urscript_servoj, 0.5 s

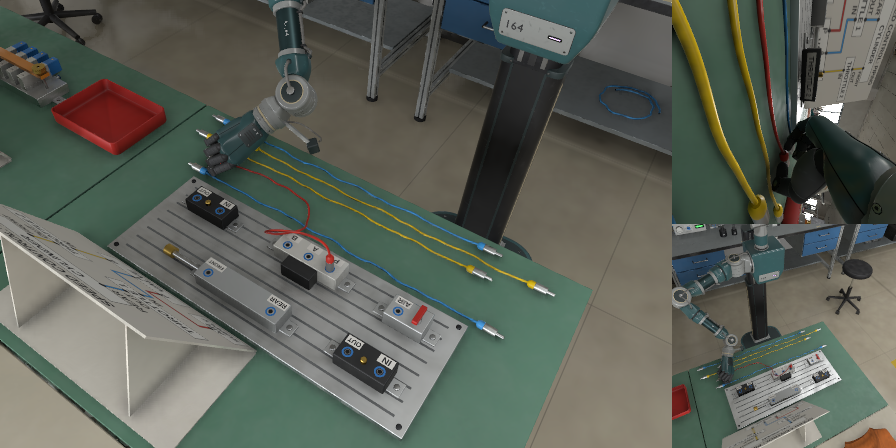R joints 80 73 -121 109 0 -63 58, 499 -447 2, 15 -74 -65, 99 17 3, 9, tips 16 30 106, 18 64 108, 7 44 74, -10 40 66, -22 39 59. Torso joints 669. Base. Camera 1082 217 782, -56 -35 -75, -56 83 3
servoj([1.3891, 1.2704, -2.1169, 1.8959, -0.0051, -1.1078, 1.0153])
rq_move(231)
set_thumb([0.016, 0.030, 0.106])
set_index([0.018, 0.064, 0.108])
set_middle([0.007, 0.044, 0.074])
set_ring([-0.010, 0.040, 0.066])
set_little([-0.022, 0.039, 0.059])
set_torso([0.669])
set_base([0.000, 0.000, 0.0000])

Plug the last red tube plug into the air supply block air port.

servoj([1.3827, 1.2669, -2.1218, 1.8908, -0.0054, -1.1046, 1.0192])
rq_move(254)
set_thumb([0.018, 0.034, 0.106])
set_index([0.019, 0.056, 0.107])
set_middle([0.007, 0.044, 0.073])
set_little([-0.021, 0.039, 0.059])
set_base([0.000, 0.000, -0.0005])
